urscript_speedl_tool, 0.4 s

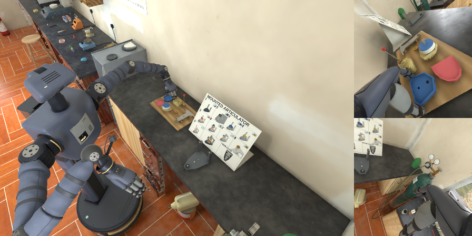R -202 804 385, 0 100 0, 95 0 -30, 96, tips 15 -12 123, 21 106 124, 4 106 125, -13 107 122, -28 104 102. L -64 1097 1287, 0 100 0, -62 0 78, 82, tips 15 2 124, 23 -96 125, 6 -96 125, -10 -40 66, -21 -39 59. Base. Camera 1973, -1 73 69, 100 1 0

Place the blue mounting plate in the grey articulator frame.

speedl(in_tool([0.000, 0.000, 0.000, 0.00, 0.00, 0.00]), a=5) # right
rq_move(0) # right
set_thumb([0.000, 0.000, 0.000]) # right
set_index([0.000, 0.000, 0.000]) # right
set_middle([0.000, 0.000, 0.000]) # right
set_ring([0.000, 0.000, 0.000]) # right
set_little([0.000, 0.000, 0.000]) # right
speedl(in_tool([0.043, -0.001, -0.042, 0.00, 0.00, 0.00]), a=5) # left
rq_move(39) # left
set_thumb([-0.002, 0.001, 0.001]) # left
set_index([0.000, 0.003, 0.003]) # left
set_middle([0.000, 0.003, 0.000]) # left
set_ring([0.000, 0.000, 0.000]) # left
set_little([0.000, 0.000, 0.000]) # left
set_base([0.000, 0.000, 0.000])
